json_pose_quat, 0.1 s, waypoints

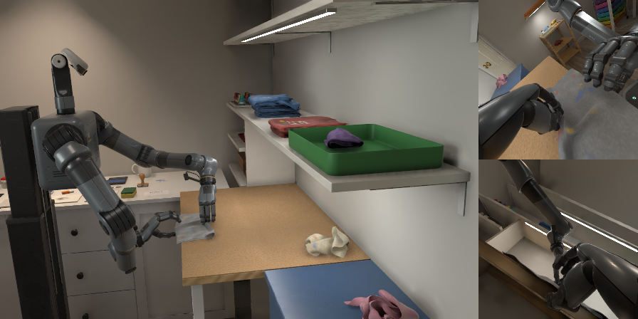R 398 11 838, 91 26 -32, 31 8 95, 46, tips 17 16 123, 26 78 125, 6 79 124, -16 80 121. L 523 5 858, 0 2 -100, 9 100 2, 0, tips 19 -59 116, 25 -65 123, 6 -43 123, -13 -53 121. Base. Camera 426 -1634 1463, 14 97 -22, 99 -15 -4
{"right": {"position": [0.398, 0.011, 0.838], "rotation": [0.352, 0.491, 0.646, 0.466], "gripper": 0.046, "thumb": [0.017, 0.016, 0.123], "index": [0.026, 0.078, 0.125], "middle": [0.006, 0.079, 0.124], "ring": [-0.016, 0.080, 0.121]}, "left": {"position": [0.523, 0.005, 0.858], "rotation": [0.002, 0.043, 0.999, 0.008], "gripper": 0.000, "thumb": [0.019, -0.059, 0.116], "index": [0.025, -0.065, 0.123], "middle": [0.006, -0.043, 0.123], "ring": [-0.013, -0.053, 0.121]}, "base": [0.000, 0.000, 0.000]}

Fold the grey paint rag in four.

{"right": {"position": [0.405, 0.014, 0.843], "gripper": 0.049, "thumb": [0.017, 0.013, 0.124], "index": [0.027, 0.079, 0.125], "middle": [0.006, 0.080, 0.125]}, "left": {"rotation": [-0.002, 0.038, 0.999, 0.003], "thumb": [0.020, -0.067, 0.111], "index": [0.024, -0.055, 0.120], "middle": [0.006, -0.038, 0.120]}, "base": [0.000, 0.000, -0.001]}
